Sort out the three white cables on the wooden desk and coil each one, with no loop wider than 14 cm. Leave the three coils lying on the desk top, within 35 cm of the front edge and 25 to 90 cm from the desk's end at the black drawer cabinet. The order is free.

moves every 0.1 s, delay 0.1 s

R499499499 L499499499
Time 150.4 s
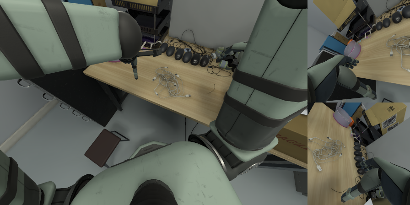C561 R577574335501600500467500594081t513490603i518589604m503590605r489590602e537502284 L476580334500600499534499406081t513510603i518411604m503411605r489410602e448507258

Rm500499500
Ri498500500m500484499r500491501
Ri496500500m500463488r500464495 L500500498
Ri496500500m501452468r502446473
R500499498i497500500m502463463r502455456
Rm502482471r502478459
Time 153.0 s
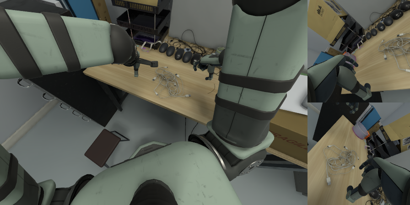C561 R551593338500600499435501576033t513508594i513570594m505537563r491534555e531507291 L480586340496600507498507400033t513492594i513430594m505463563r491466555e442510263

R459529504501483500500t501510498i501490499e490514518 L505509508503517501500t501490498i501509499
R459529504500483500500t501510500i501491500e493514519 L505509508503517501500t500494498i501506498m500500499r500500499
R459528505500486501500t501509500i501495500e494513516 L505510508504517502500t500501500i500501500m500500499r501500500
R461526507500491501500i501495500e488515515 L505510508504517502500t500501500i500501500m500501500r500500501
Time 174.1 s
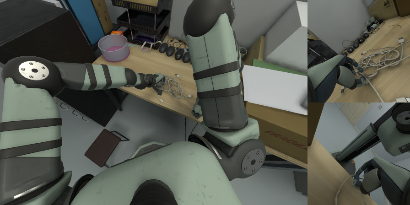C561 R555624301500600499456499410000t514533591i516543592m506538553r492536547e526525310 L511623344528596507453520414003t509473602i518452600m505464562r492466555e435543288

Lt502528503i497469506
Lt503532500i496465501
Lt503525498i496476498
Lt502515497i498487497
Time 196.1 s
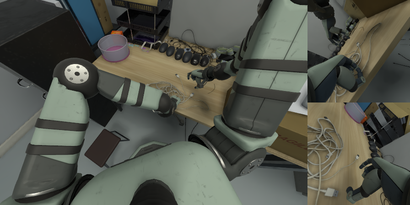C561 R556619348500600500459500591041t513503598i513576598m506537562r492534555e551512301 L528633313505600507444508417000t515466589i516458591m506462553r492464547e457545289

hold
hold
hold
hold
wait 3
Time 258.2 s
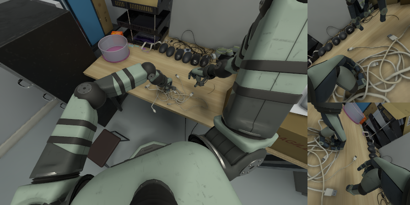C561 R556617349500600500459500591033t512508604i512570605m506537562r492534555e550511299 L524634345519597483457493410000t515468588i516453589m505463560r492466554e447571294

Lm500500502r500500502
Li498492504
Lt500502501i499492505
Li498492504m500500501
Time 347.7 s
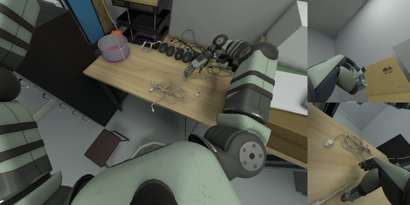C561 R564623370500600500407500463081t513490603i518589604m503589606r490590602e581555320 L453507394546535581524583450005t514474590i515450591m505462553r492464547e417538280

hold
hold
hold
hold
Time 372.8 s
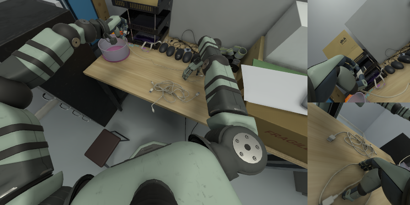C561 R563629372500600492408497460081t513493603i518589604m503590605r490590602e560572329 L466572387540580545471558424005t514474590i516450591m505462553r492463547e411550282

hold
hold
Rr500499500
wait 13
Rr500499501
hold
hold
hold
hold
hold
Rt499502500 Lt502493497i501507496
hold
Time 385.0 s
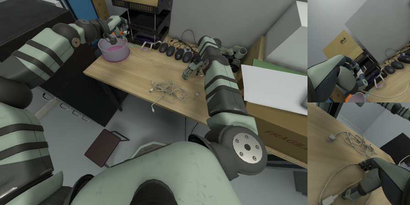C561 R563629372500600492408497460081t513493603i518589604m503590606r490590602e560572329 L466572387540580545471558424005t516474590i516450591m505462553r492463547e411550282

hold
hold
hold
Li500507497
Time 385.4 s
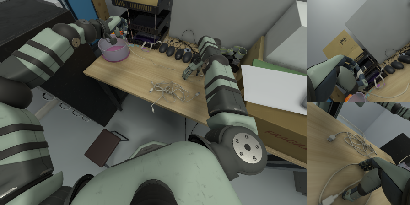C561 R563629372500600492409497460081t513493603i518589604m503590606r490590602e560572329 L466572387540580545471558424005t516474590i516450591m505462553r492463547e411550282

R499503499m499499500r500499500
hold
hold
hold
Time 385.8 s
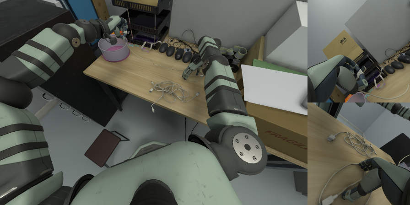C561 R563629372500600492409497460081t514493603i518589604m503590605r490590602e559572329 L466572387540580545471558424005t516474590i515450591m505462553r492463547e411550282

hold
Rt500502500
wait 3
Lt499492497
hold
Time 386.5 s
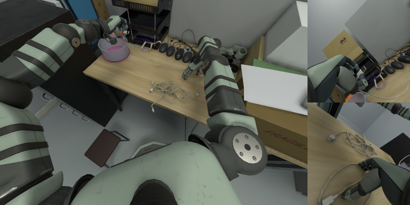C561 R563629372500600492409497460081t514493603i518589604m503590605r490590602e559572329 L466572387540580545471558424005t516474590i515450591m505462553r492463547e411550282

R500502499500499500500t499508503i500494501m499497500r500498500
R503500500501493500500t499509502i500491501m500494500r500494500
R506496501501486500500i500491501m500491500r500491500e495510501
R505488500501483501500i500493500m500489500r500489500
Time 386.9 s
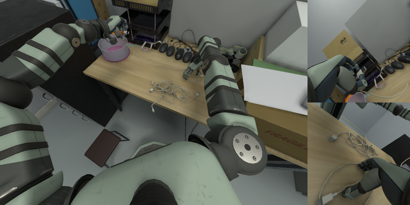C561 R564629373502600493413498451070t513500605i518581605m503584605r490585602e559573329 L466572387540580545471558424005t514474590i515450592m505462553r492463547e411550281

R502480499500480501500m500494500r500495500
R501482499501468501500t500499500i500498500m500499500r500495500e494484501
R502491499501453501500t500506500i500496500m500499500r500494500e488489501
R502497499500446500500t500500499i500500501m500498500r500498500
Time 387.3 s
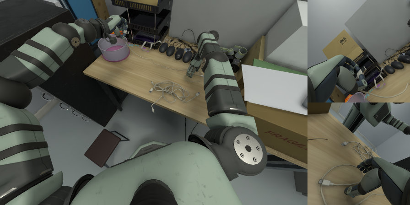C561 R566623373504600494445498416063t513502605i518576605m503579605r490577602e556568329 L466571387540580545471558424005t514474590i515450592m505462553r492463547e411550281

R501499499500445500500t500499500
R501498500500445501500t500497500
R500497500500445501500
R500497499501445500500
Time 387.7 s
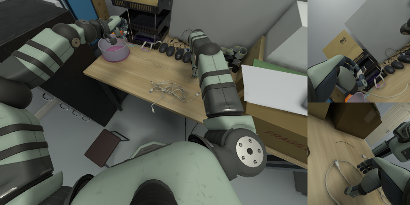C561 R567623374507600498524497403063t513502605i518577606m503577605r490577602e542557328 L466572387540580545471558424005t514474590i515450592m505462553r492463547e411550281

R500498499501445500500
R500498499501445500500
R499499499500446500500
R499499499500445500500e454486475
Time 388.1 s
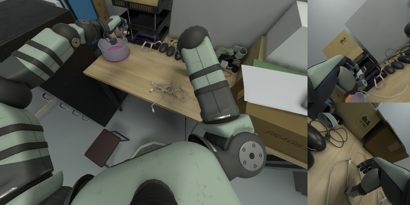C561 R567623374505600504587498451063t513502605i518577606m503577605r490577602e523543319 L466572387540580545471558424005t514474590i515450592m505462553r492463547e411550281

R499500498501445500500
R499499498501445501500e474487478
R499499499501445501500e498477485
R500499499501445500500e520470493
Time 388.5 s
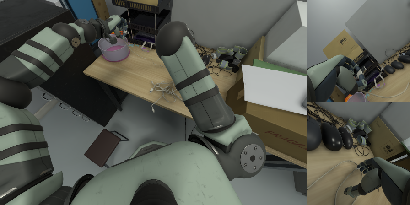C561 R567622374501600507598498520063t513502605i518577606m503577605r490577602e512538312 L466571387540580545471558424005t514474590i515450592m505462553r492463547e411550281

R500499498501444500500
R499499498501445500500
R499499498501445500500
R500498499501446501500
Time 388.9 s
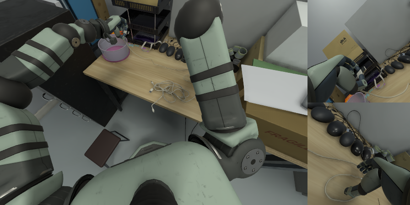C561 R566623374496600505544498590063t513502605i518577606m503577605r490577602e526526311 L466572387540580545471558424005t514474590i515450592m505462553r492463547e411550281

R501498499501447501500
R502498499501446501500
R502498498501445501500
R502499498500444501500
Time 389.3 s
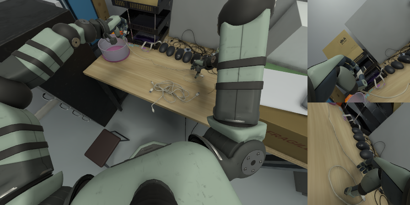C561 R566622373493600501477497597063t513502605i518577606m503577605r490577602e545525314 L466572387540580545471558424005t514474590i515450592m505462553r492463547e411550281

R502499498500444501500
R502500497500444501500e549539510
R502501496500446500500e553542504
R503500497501456500500e547542500
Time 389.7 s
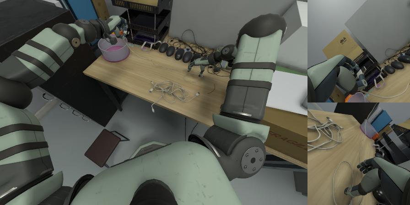C561 R566623372495600494409498540063t513502605i518577606m503577605r490577602e572542319 L465572387540580545471558424005t514474590i515450592m505462553r492463547e411550281

R503499499501467500500
R501500498501473500500e526542501
R502501498501475499500e518535499
R502500499501474499500e511527500
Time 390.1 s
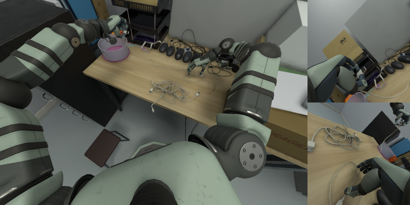C561 R568624372498600493400498497063t513502605i518577606m503577605r490577602e584558319 L465572387540580545471558424005t514474590i515450592m505462553r492463547e410550281

R500499498500480500500
R498498497499490501500
hold
hold
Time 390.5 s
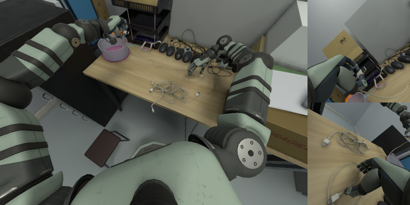C561 R568624372499600492402497479063t513502605i518577606m503577605r490577602e585562319 L465572387540580545471558424005t514474590i515450592m505462553r492463547e410550281

R499499498
hold
Re498494499
hold
R500498498500493499500e497498502
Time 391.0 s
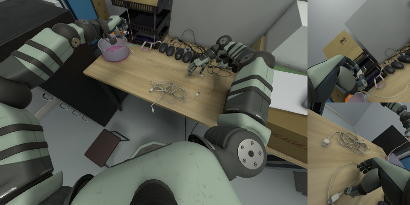C561 R568624372498600492402497479063t513502605i518577606m503577605r490577602e585560318 L465572387540580545471558424005t514474590i515450592m505462553r492463547e410550281

R501500499500485497500
R501500499500482498500e488507507
R501502499500484499500
R501502498500488499500
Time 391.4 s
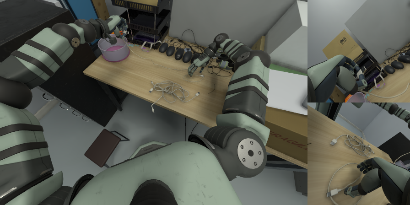C561 R569624372502600492410499457063t513502605i518577606m503577605r490577602e582562321 L465572387540580545471558424005t514474590i515450592m505462553r492463547e411550281

R500503498500492499500
R500507498
R500511498500499500500
R499510498
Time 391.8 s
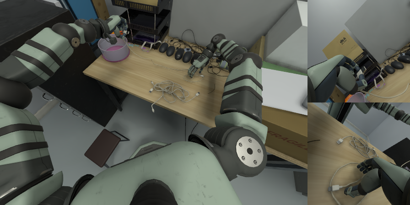C561 R570627372503600492413499451063t513502605i518577606m503577605r490577602e580566322 L465571387540580545471558424005t514474590i515450592m505462553r492463547e411550281

R499507498501502500500
R497503498501516500500 L499500498500501500500
R494500497500533499500 L500501498
R492499496499542500500 L500502499
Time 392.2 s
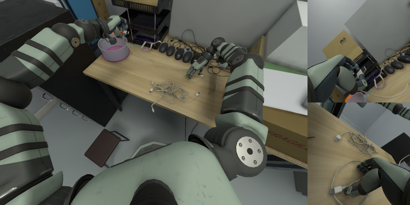C561 R569630372502600492404500472063t512502605i518577606m504576605r490577602e583561320 L465572387540580545470558424005t514474590i515450592m505462553r492463547e411550281

R491499497499545500500 L500503499499501500500
R492499498500546500500m500501501 L500504499
R494499498500545500500 L499505499
R496499498500545500500 L500505499499501501500
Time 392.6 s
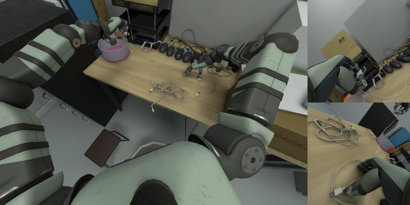C561 R565629372497600492405499530063t512502605i518577606m504577605r490577602e582546316 L466573387541580544469557424005t514474590i515450592m505462553r492463547e411551282

R496499499500545499500 L500505499
R496500499500545499500 L501506499499502502500
R495500499500544499500 L500508499499502502500
R495500499500544499500m499500500 L500509499499502503500
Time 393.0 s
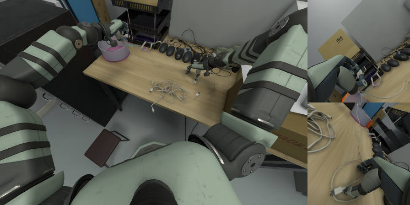C561 R563629372492600496451500587063t512502605i518577606m504577605r490577602e577529309 L466577387540582541466555423005t514474590i515450592m505462553r492463547e412552283

R495500500500543499500m499499500e471483501 L501510499499502503500
R496501500500544500500e463486505 L501511499498502503500
R496501500500544500500e458491507 L501513499498501503500
R496501499499545500500m499499501e455496508 L501513499499501503500
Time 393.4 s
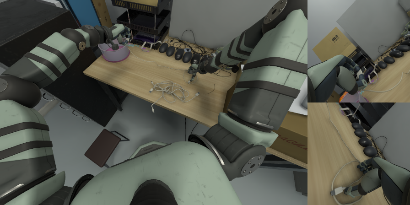C561 R562630373491600502514499599063t512502605i518577606m504577605r490577602e563522310 L467582387537585538462551423005t514474590i515450592m505462553r492463547e414553284

R496501499499544500500 L501513499499502503500
R497502499499545500500 L501513499498502503500
R498502500499545500500 L502514499498502502500
R499503499499545500500 L502514499499502502500
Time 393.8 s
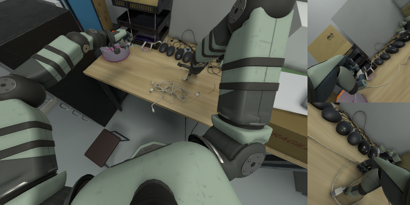C561 R561629373494600507571499570063t512502605i518577606m503577606r490577602e546524313 L467588387535587535458548423005t514474590i515450592m505462553r492463547e416554285

R499503499499545500500m499499500 L502514499499502503500
R500503499499545500500 L502513499498502503500
R500503499499546501500 L502513499498502503500
R500503499499546501500 L502512499499502503500
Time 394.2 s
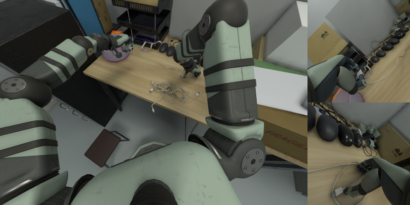C561 R562629374501600510599498511063t512502605i518577606m503576605r490577602e536532318 L468594387532589532453544423005t514474590i515450592m505462553r492463547e418556286

R500502498499545501500 L502512499499502503500
R501502497499545501500 L502512499499502503500
R501503497499545501500 L502512498499501503500
R501503498499545501500 L502512498498501503500
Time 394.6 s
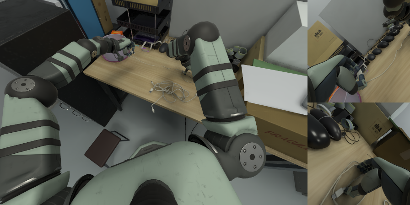C561 R563629373507600507585498448062t512502605i518577606m503576605r490577602e532548324 L469600387529591530449541424005t514474590i515450592m505462553r492463547e420557287

R500503498500545502500m500501500e495556512 L503512499498502503500
R498503498501544502500 L503512499499502503500
R498503497500545502500e520538509 L503512499499502503500
R498503497500545502500e531526507 L502513498498502503500
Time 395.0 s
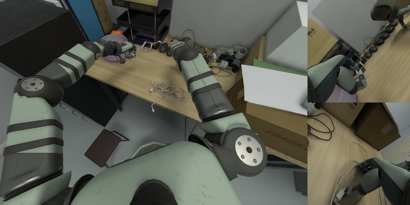C561 R562629373509600503535500406063t512502605i518577606m504577605r490577602e533566328 L470606387526593527446537425005t514474590i515450592m505462553r492463547e423559289

R500503497500545501500t501502500i500501500m499499501r500498500e536517506 L503512499498502503500
R500502497500545501500t501507501i500499500m499497501r500495500e537511503 L503512499499502503500
R499502497500545501500t501510500i500497500m499496501e535505501 L502513499499502503500
R499502497501545501500 L502512499499502503500
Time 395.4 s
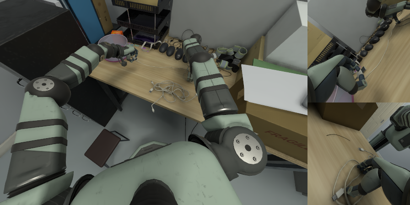C561 R562629372509600496470499405059t511505605i518576606m504576605r490573602e548569330 L470611387522595524442533426005t514474590i515450592m505462553r492463547e426561291

R499502497501545501500t502506500e525505500 L502513499498501503500
R499502497500545501500i500498500m499496501r500497500 L503512499498501503500
R499502498500543501500m499496501r500495500 L503512498499502503500
R500502498500530500500t502500500 L502508498
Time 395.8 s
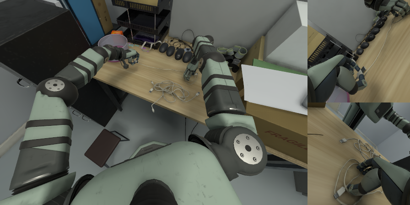C561 R562629371505600493423499436051t511510605i518573606m504574605r490571602e555569329 L471616387519596521439528426005t514474590i515450592m505462553r492463547e429563292

R500502498500513500500t502499500
Rr500498500
Rm499498500
Rt501499500
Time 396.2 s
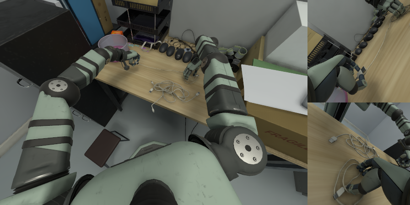C561 R561629371503600491412499452050t512510605i517573606m505572605r490567602e558570329 L472618387518596521438528427005t514474590i515450592m505462553r492463547e430564292

hold
hold
L499500499
hold
Rt501498500
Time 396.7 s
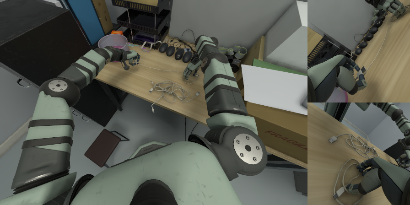C561 R561629371504600491412499452050t512510604i517573606m504572605r490567602e557570329 L472618387518596521438528427005t514474590i515450592m505462553r492463547e430564292

hold
hold
R501501498501498500500t501500500i500499499 L502501498
R500500498501496500500t501505500i500496500m499497501 L505503497
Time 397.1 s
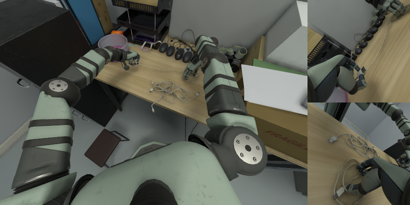C561 R561629371504600491412499452050t512510604i517573606m504572605r490567602e557569329 L472618387518596521438528427005t514474590i515450592m505462553r492463547e430564292

R500500499501495501500t501511499i500493499m499495500 L507504497501500499500
R500498499501494501500t501514498i500492499m500493500r500498500 L507504497
R501493498501493500500m500493500r500497500 L503502497
R500486499501490500500t500505500i500496500m500494500r500494500
